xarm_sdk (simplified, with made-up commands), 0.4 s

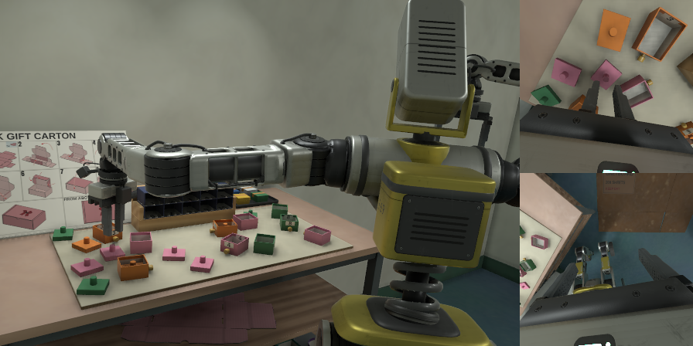R 352 -197 342, 0 0 -100, 0 -100 0, 110. L 125 679 82, 0 0 -100, 91 -42 0, 25. Base. Camera -832 280 490, 97 5 -23, 7 -99 9
right.set_servo_cartesian([352.5, -196.9, 341.6, -179.9, -0.1, -0.1])
right.set_gripper_position(850)
left.set_servo_cartesian([125.3, 678.7, 82.2, -180.0, 0.0, 65.4])
left.set_gripper_position(196)
base.move(0.0, 0.0, 0.0)

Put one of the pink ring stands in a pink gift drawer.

right.set_servo_cartesian([352.4, -196.7, 341.7, -179.9, 0.0, -0.1])
left.set_servo_cartesian([125.8, 679.4, 77.5, -180.0, -0.3, 65.4])
